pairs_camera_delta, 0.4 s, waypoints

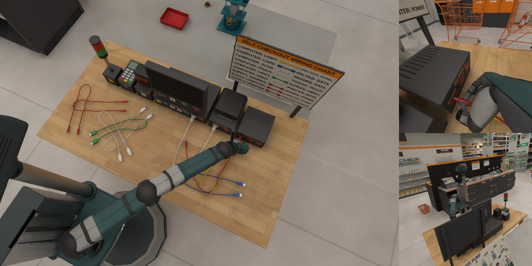R 202 41 1273, -3 -37 93, 85 48 22, 1, tips 18 34 107, 19 54 108, 6 45 62. Base. Camera 2088, 0 -35 -94

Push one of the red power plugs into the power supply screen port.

position x=+1 y=-9 z=-3 rotation rx=+0.3 ry=+0.2 rz=-0.3 grip=-1 thumb thumb_x=+4 thumb_y=+28 thumb_z=-20 index index_x=+7 index_y=-26 index_z=-25 middle middle_x=+0 middle_y=+0 middle_z=+1
